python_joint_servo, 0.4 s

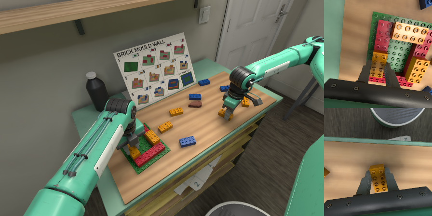R joints 96 66 -100 133 -91 85 -112, 418 -276 27, 0 1 -100, 2 100 1, 31. L joints 100 35 -101 96 97 -84 50, 612 155 58, 1 0 -100, -17 -98 0, 30. Torso joints 553. Camera 287 315 600, 50 -52 -70, -74 -67 -4
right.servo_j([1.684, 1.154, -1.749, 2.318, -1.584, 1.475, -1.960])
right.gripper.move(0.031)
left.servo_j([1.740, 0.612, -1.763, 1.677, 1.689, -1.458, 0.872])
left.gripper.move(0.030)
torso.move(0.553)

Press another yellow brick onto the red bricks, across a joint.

right.servo_j([1.684, 1.155, -1.749, 2.320, -1.585, 1.475, -1.959])
right.gripper.move(0.020)
left.servo_j([1.737, 0.611, -1.762, 1.673, 1.697, -1.461, 0.867])
left.gripper.move(0.020)
